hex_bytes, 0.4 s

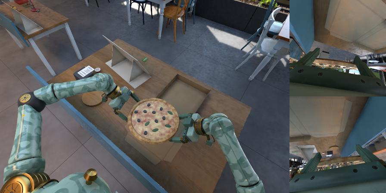R 143 647 297, -64 71 28, -41 -1 -91, 110. L -52 644 388, 63 72 -29, 42 -1 91, 110. Base. Camera 924, 0 80 60, 100 0 0

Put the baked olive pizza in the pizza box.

8008008008008008000008008008008008008000077D375F819
